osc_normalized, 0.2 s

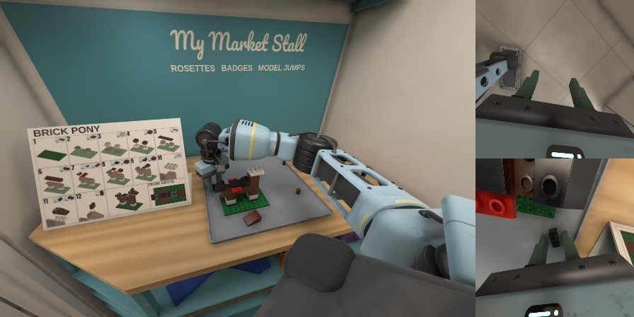R 583 -329 882, 0 -1 -100, 8 100 -1, 29. L -33 293 260, -32 0 -95, 1 100 0, 60. Base. Head -45 31. Camera 194 -64 1286, 61 -61 -52, -71 -71 0

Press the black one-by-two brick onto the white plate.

[-0.001, 0.000, -0.002, 0.000, 0.000, 0.000, 0.95, 0.000, 0.000, 0.000, 0.000, 0.000, 0.000, -0.10, 0.000, 0.000, 0.000, 0.000, 0.000]
